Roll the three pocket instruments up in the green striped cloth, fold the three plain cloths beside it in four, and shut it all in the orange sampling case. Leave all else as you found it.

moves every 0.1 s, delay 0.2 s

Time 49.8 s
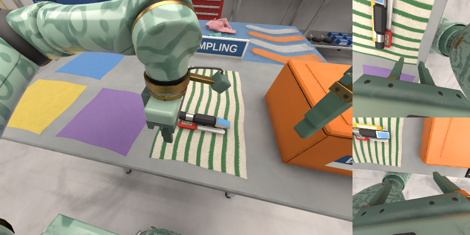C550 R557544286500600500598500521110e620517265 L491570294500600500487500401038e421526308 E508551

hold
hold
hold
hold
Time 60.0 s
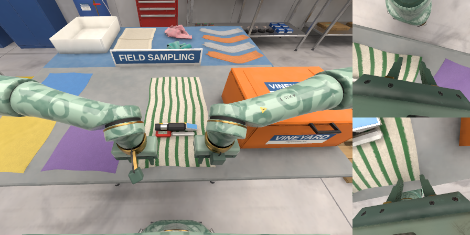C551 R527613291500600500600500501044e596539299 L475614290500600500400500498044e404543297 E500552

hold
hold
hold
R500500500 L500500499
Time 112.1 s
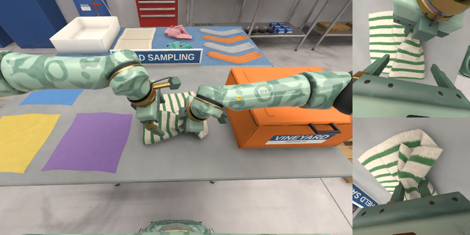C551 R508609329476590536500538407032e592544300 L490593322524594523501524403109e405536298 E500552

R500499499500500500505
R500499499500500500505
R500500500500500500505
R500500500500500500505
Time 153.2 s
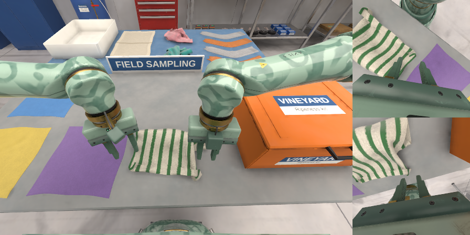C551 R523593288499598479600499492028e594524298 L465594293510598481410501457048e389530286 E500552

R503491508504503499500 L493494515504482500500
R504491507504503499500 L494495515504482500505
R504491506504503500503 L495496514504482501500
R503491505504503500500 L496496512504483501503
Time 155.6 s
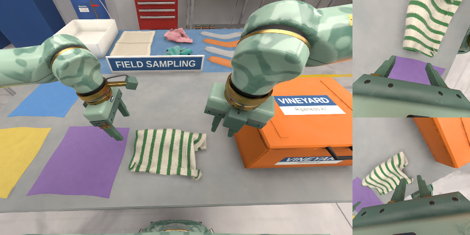C551 R531575297501600509594502466031e602510290 L460590311514599500501500400079e385532283 E500552

B477500500
L500499497 B465500500
B463500500
B472500500
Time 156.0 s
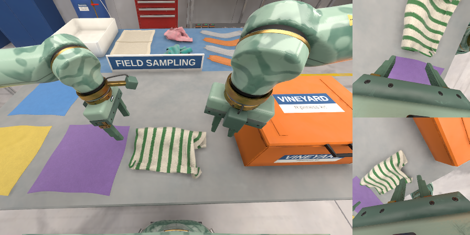C551 R531575296501600508594502466031e602510288 L460590310514599499500499400079e385532282 E500552

hold
hold
hold
hold
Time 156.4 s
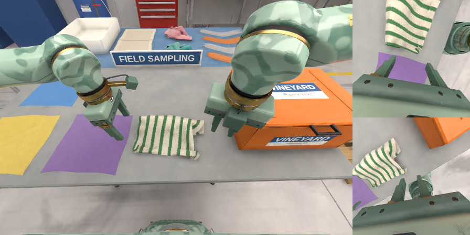C551 R531575297501600509594503466031e602511291 L460590311514599501500500400079e385532284 E500552

hold
hold
hold
hold
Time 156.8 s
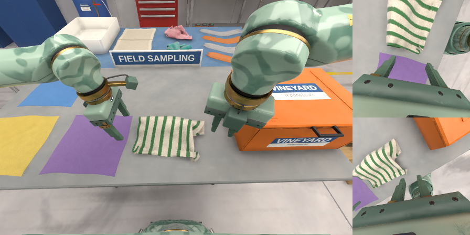C551 R531575297501600509594503466031e602510290 L460590311514599500500500400079e385532284 E500552

hold
R511496499501502503500
R522492499503505506500
R531488499504507509500
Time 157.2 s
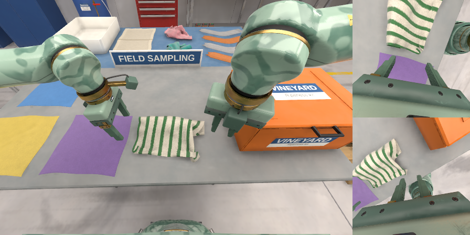C551 R531575297501600509594502466031e602510290 L460590311514599500500500400079e385532283 E500552

R535486499504507510500
R538485499504508510500
R540484499504509510500
R543483499504509511500
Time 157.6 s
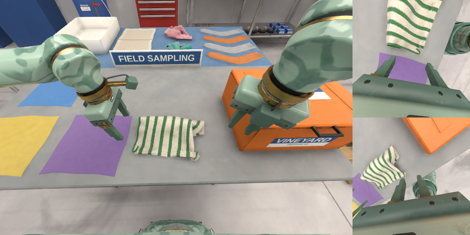C551 R544570297488598515589517458031e624517271 L460590311514599500500500400079e385532283 E500552

R544483499505509512500
R543484499505510512500
R542485500505510512500
R540487500505510512500
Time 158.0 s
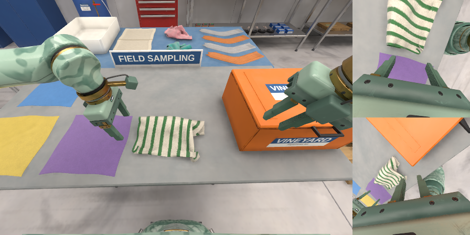C551 R562563297474593524578535448031e638529244 L460590311514599500500500400079e385532283 E500552

R539489499505510512500
R535492498504509512500e498528456
R531496499504509512500e496527462
R528501499505510512500e492526465
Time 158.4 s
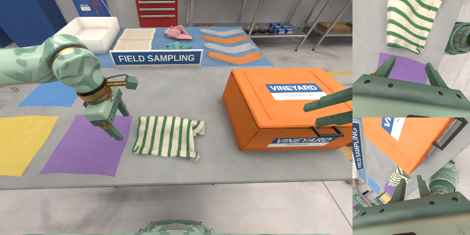C551 R579558297462585536562552441031e640541222 L460590311514599500500500400079e385532283 E500552

R526507497505510512503
R524512495505510513500
R524518494505511513500
R523520495506511513500
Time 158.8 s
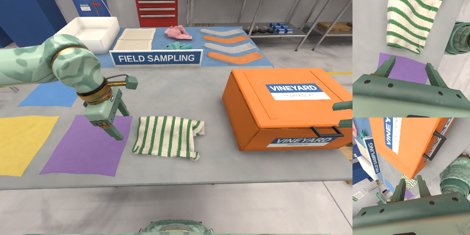C551 R590559296452574547542566438034e635553206 L460590311514599500500500400079e385532283 E500552

R522522494505510513500e477530468
R520522494505509512500
R519522494505509511500
R517519495504508510500
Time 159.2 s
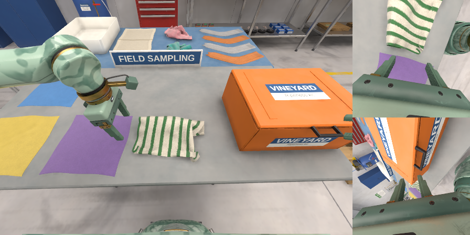C551 R600568294447560560518577439034e626564193 L460590311514599500500500400079e385532283 E500552

R514515495503507508500
R508508497502504505500
R503503499
hold
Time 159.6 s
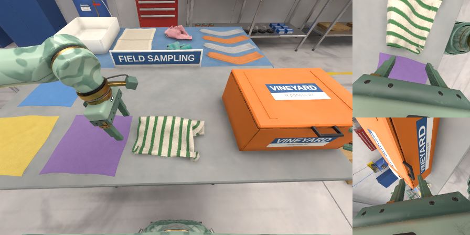C551 R606575292447549569501582443034e619571186 L460590311514599500500500400079e385532283 E500552

hold
R498500502
R496502504
R495504506
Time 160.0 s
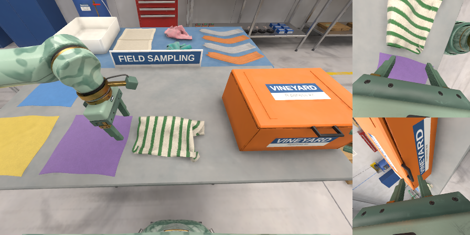C551 R607575292447548570500582443034e619571186 L460590311514599500500500400079e385532283 E500552

R495505507500500500497e502503506
R494505508500500500497e502504506
R493505508e502503506
R494505507e502502505
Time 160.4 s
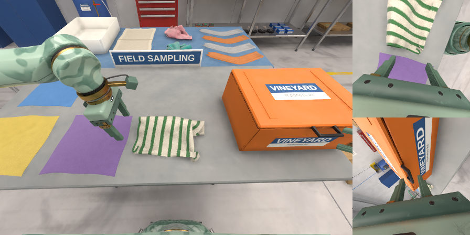C551 R605577295447548569500582443031e620572189 L460590311514599500500500400079e385532283 E500552

R494505507e502502505
R495504507
R496503505
R498502502
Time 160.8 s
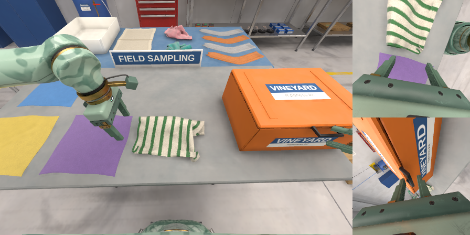C551 R602580298447548569500582443031e621572191 L460590311514599500500500400079e385532283 E500552

hold
hold
R500499500500500500492
hold
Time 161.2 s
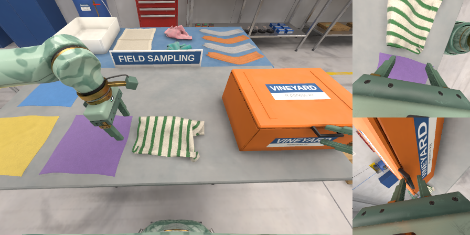C551 R601580299447548569500582443031e621573191 L460590311514599500500500400079e385532283 E500552

hold
hold
R500500499500500500492
hold
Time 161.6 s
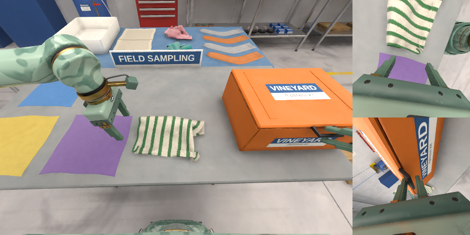C551 R601580299447548569500582443023e621572191 L460590311514599500500500400079e385532283 E500552

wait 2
R500499500
R500497500
R500496500
R500496500499501500500
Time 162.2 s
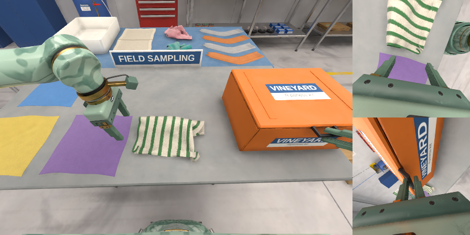C551 R601580299447548569500582443015e621572191 L460590311514599500500500400079e385532283 E500552

R500495500
R500494500
R500492500
R500492500
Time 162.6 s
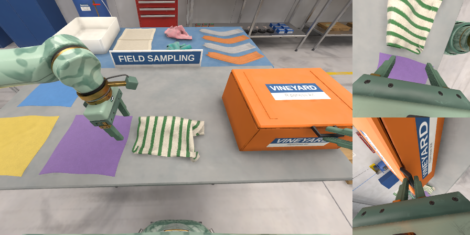C551 R601579299447549569500581442016e622571192 L460590311514599500500500400079e385532283 E500552

R500492499
R499493499500500500500
R499492500
R499492500
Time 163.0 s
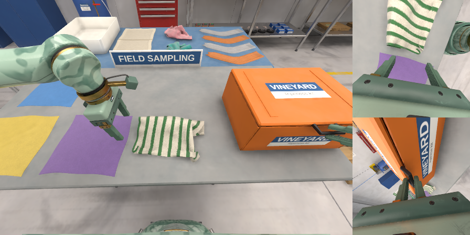C551 R601577299447550569500581442016e623570192 L460590311514599500500500400079e385532283 E500552

R500493500500501500500
R500494500
R500495500
hold
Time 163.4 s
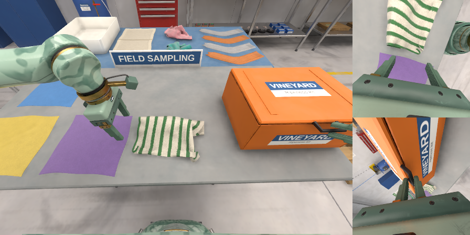C551 R601575299448551569501581441016e624569193 L460590311514599500500500400079e385532283 E500552

hold
R500499499
R500501499e497506500
R499503499501500501500
R499503500
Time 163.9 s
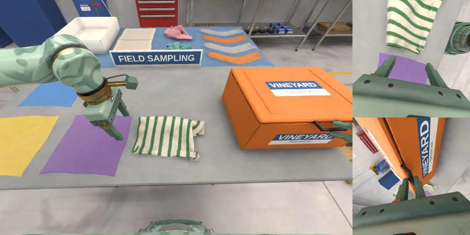C551 R601574299448551569500581441016e624569193 L460590311514599500500500400079e385532283 E500552

R499504501
R500505501501499500500
R500506502
R500507502
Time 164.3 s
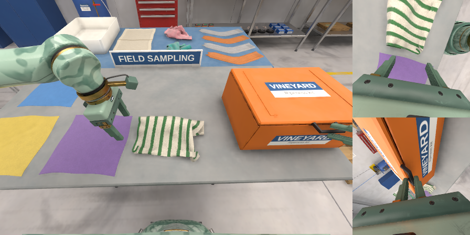C551 R601576299448550569500581441016e622571192 L460590311514599500500500400079e385532284 E500552

R499506502501501501500
R499505502
R499504502
R500505502501500500500
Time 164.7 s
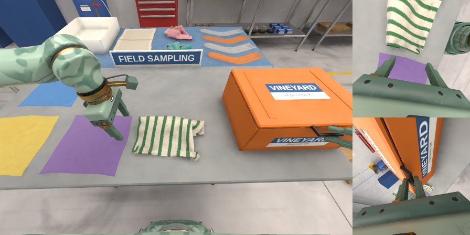C551 R601579299447549569500581442016e622572192 L460590311514599500500500400079e385532284 E500552

hold
R500501499
hold
hold
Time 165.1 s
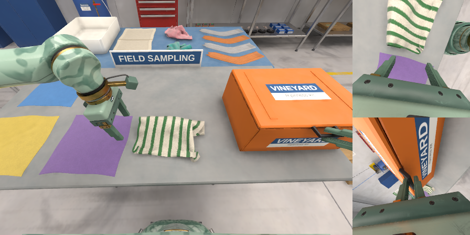C551 R601580299447549569500582443015e622572191 L460590311514599500500500400079e385532283 E500552

hold
hold
R500500499
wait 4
R498500501 B500500498
R497500502500499500500 B500500496
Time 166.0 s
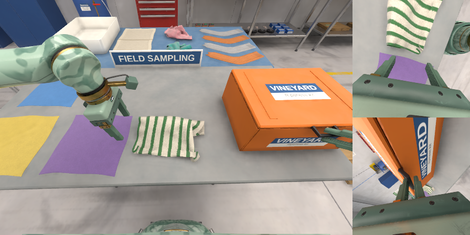C551 R601580299447549569500582443015e621572191 L460590311514599500500500400079e385532283 E500552

R496499503 B500500494
R495499505500498500500 B500499493
R493499506500498500500 B501499491
R493500507500498500500 B501499489
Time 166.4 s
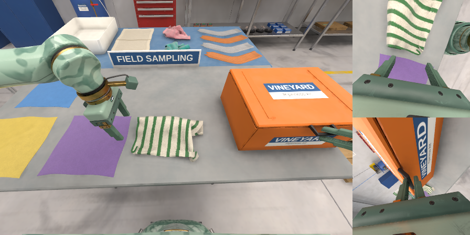C551 R600580300446549568501582443015e623572193 L460590311514599500500500400079e386532283 E500552

R491500508500498500500e504502510 B500499487
R490499509500497500500 B500499486
R489499509501497500500 B501499484
R487500510500496500500 B501499483
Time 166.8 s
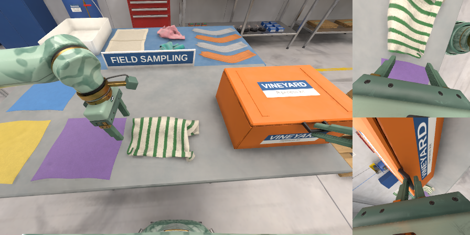C551 R596581304443549566503582443015e625572197 L460590311514599500500500400079e385532283 E500552

R486500511500496500500 B500499481
R485499511500496500500 B500499480
R484499511500496500500 B501498479
R483499512500496500500e508497519 B501498478
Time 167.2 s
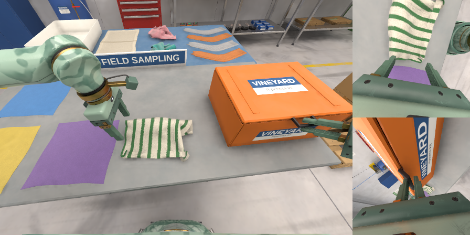C551 R590581309440549563506582443015e629570203 L460590311514599500500500400079e385532283 E500552

R483500513500496500500 B501498478
R481499512501495500500 B501499476
R481499512501495500500 B501498476
R481499512500495500500 B500498475
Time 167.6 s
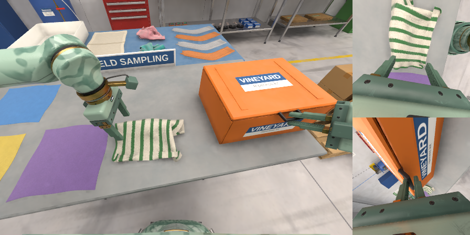C551 R582580314436549559510582444015e632567211 L460590311514599500500500400079e385532283 E500552

R481499512500495500500e513473522 B500498476
R480499511500495500500e516456524 B501499475
R479499510500496500500e513454526 B501498476
R479499511500495500500e508459529 B501498475
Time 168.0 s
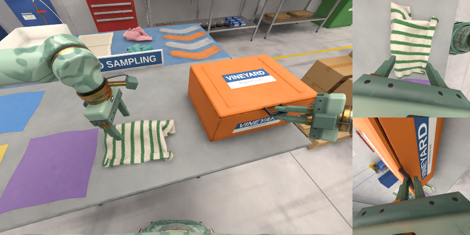C551 R575580319432549555514582444015e636561220 L460590311514599500500500400079e385532282 E500552

R480499510501495500500e504465530 B501498476
R480499510501495500500e501469530 B501499476
R480500509500496500500 B500498477
R480499509500496500500 B500498477
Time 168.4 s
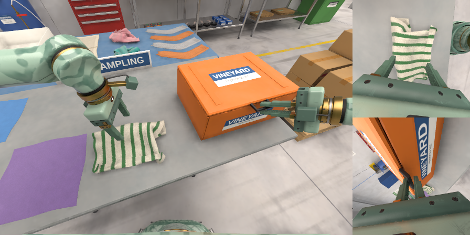C551 R565581324428549549518582446015e640540235 L460590311514599500500500400079e385532283 E500552

R482499507500496500500 B501499478
R483499507500496500500 B501499479
R483499507500496500500 B501499481
R484499506501496500500 B501498482
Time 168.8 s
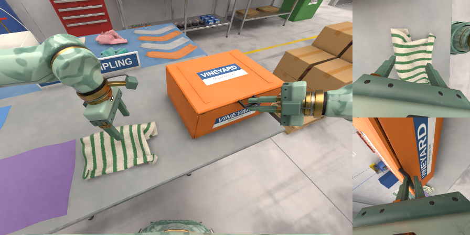C551 R557580327425549545522582446015e638531246 L460590311514599500500500400079e385532283 E500552

R486499504501497500500 B500499483
R487499504500497500500 B500499485
R487499503 B500499486
R489500503500498500500 B501499488
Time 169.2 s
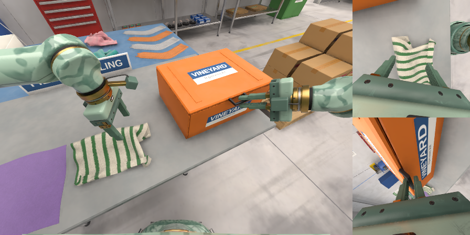C551 R551580329423549541524582448015e635528253 L460590311514599500500500400079e385532283 E500552

R491500503500498501500 B501499490
R493499502500498501500 B500499492
R494499501 B500499493
R496499500500499500500 B500500495
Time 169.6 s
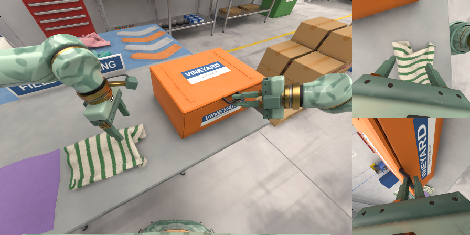C551 R547580331421548538525582448015e634528257 L460590311514599500500500400079e385532283 E500552

R497499500 B500500497
hold
hold
L501499499500501500495
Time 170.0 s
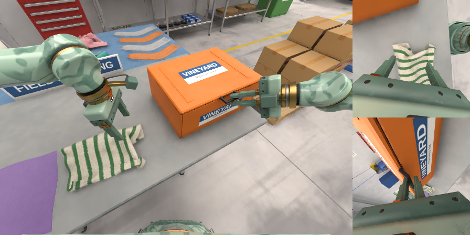C551 R546580331421548538526582448015e633528259 L460590311514599500500500400079e385532283 E500552

L504500497502503502500
L507500495504506503493
L509500493505508505500
L511499492506510505494
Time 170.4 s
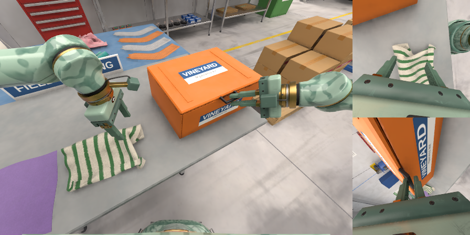C551 R546580331421548538526582449015e633528259 L462590310512599502496503400068e387531284 E500552

L512500491507511506500
L513500491507511506495
L514499490507512506500
L514499490507512507494
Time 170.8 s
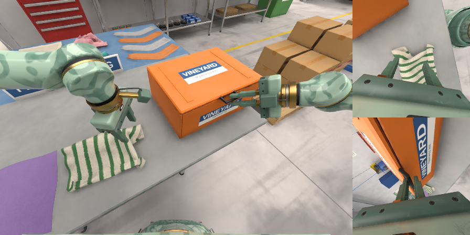C551 R546580331421548538526582449015e633528259 L467590307504599511480511403057e393528289 E500552

L515500491508513507500
L516500492508513507494
L517499492508514507500
L517499493508513507494
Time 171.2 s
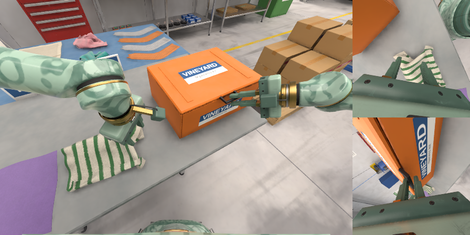C551 R546580331421548538526582449015e633528259 L473590303497598521461519410045e403524295 E500552

L517500494508513507500
L518500496508513506494
L521501498508513507500
L525502500508513507494
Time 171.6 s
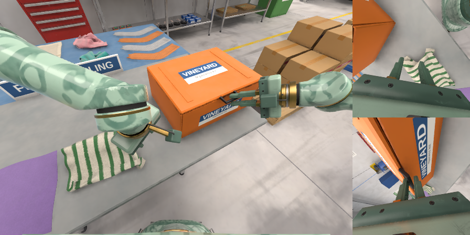C551 R546580331421548538526582449015e633527259 L480590301493594534442524422033e416519300 E500552

L529504502509514508500
L532505504509515508494
L535507506509515507500e551492500
L535508507509515507494
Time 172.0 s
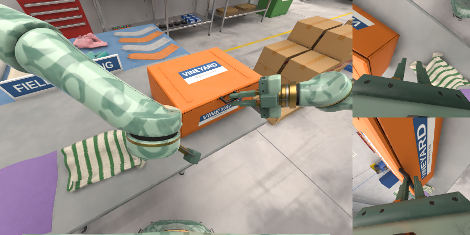C551 R546580331421548538526582449015e633527259 L492592302491588547425525439021e436515303 E500552

L535508508508514507500
L534508509507512506495
L530509509506510504500
L526508510505508503500
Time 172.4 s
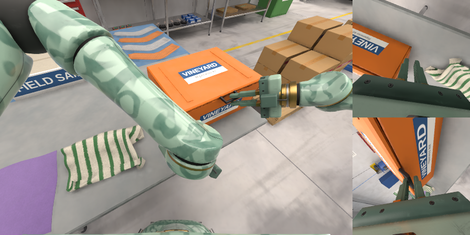C551 R546580331421548538526582449015e633527259 L505595305492581558413523456010e451514302 E500552

L523508512504506503500
L522508513503505502500
L520509513502504502500
L519509513502504502497
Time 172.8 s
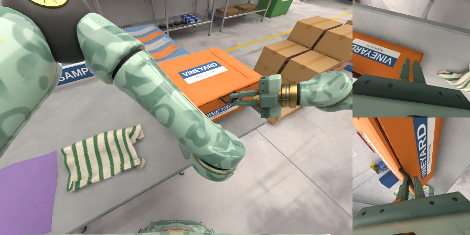C551 R546580331421548538526582449015e633527259 L518599311495577564407520468010e465517300 E500552

L518509513502503501500
L517509513502503501495
L516509513502503501500
L514508512502503501500
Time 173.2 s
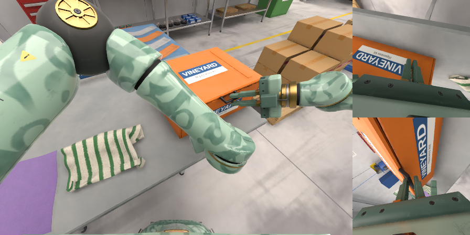C551 R546580331421548538526582449015e633527259 L525604316496575566405518473000e471522299 E500552

L513507510
L511505508501502500500
L506503504
hold
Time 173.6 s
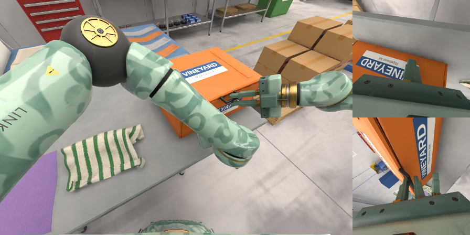C551 R546580331421548538526582449015e633527259 L531607321497573568404518477000e474526298 E500552

hold
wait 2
R499500500500500500496
R499499500500500500493
R499500500
